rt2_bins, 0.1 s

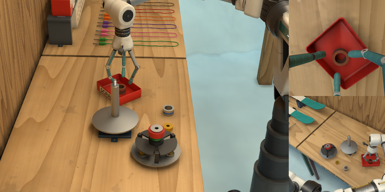R 604 -252 69, 0 0 -100, 79 -61 0, 55, tips 0 -33 199, 30 17 199, -29 17 199. Camera 689 1416 1082, -9 -83 -55, -100 9 2

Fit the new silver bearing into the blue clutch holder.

0 115 139 129 128 128 128 174 128 127 128 128 128 128 128 128 128
